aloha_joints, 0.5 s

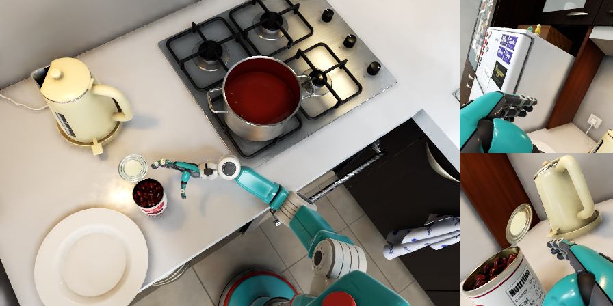R joints 17 34 13 82 93 -41 24, 435 -268 78, 53 84 -14, 85 -53 0, 63, tips 10 -25 70, 14 88 70, 3 87 71, -8 88 68, -20 83 54. L joints 99 36 -24 140 59 -110 135, 276 65 389, 56 -80 -21, -83 -54 -11, 63, tips 10 8 81, 14 -69 82, 3 -70 83, -8 -70 80, -19 -69 68. Torso joints 404. Camera 283 -53 953, 2 -36 -93, -97 -21 7
[1.727, 0.622, -0.424, 2.445, 1.023, -1.916, 2.349, 1.00, 0.010, 0.008, 0.081, 0.014, -0.069, 0.082, 0.003, -0.070, 0.083, -0.008, -0.070, 0.080, -0.019, -0.069, 0.068, 0.289, 0.595, 0.231, 1.430, 1.627, -0.718, 0.413, 1.00, 0.010, -0.025, 0.070, 0.014, 0.088, 0.070, 0.003, 0.087, 0.071, -0.008, 0.088, 0.068, -0.020, 0.083, 0.054, 0.404]

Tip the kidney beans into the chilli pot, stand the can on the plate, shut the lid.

[1.726, 0.623, -0.422, 2.449, 1.025, -1.917, 2.351, 1.00, 0.010, 0.008, 0.081, 0.014, -0.069, 0.082, 0.003, -0.070, 0.083, -0.008, -0.070, 0.080, -0.019, -0.069, 0.068, 0.390, 0.450, 0.160, 1.308, 1.644, -0.682, 0.270, 1.00, 0.010, -0.025, 0.070, 0.014, 0.088, 0.069, 0.003, 0.087, 0.071, -0.008, 0.088, 0.068, -0.020, 0.083, 0.055, 0.404]
